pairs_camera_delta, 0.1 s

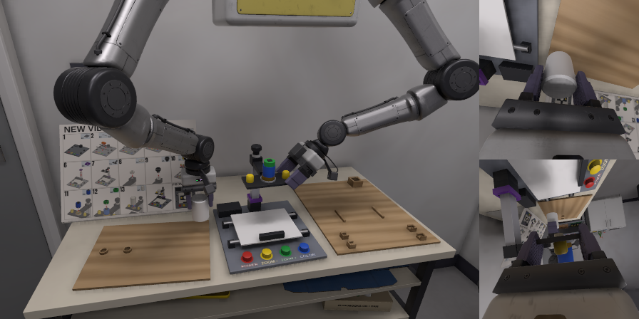R 137 51 845, -69 71 14, 23 40 -89, 63. L -118 125 868, -1 91 41, -97 8 -21, 51. Base. Camera 584, 1 -91 -41

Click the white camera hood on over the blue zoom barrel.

R: position x=+0 y=+0 z=+1 rotation rx=+0.2 ry=+0.2 rz=+0.1 grip=-10 | L: position x=+11 y=-48 z=-21 rotation rx=+0.0 ry=+0.0 rz=+0.1 grip=-6 | base forward=+0 left=+0 turn_left=+0.0
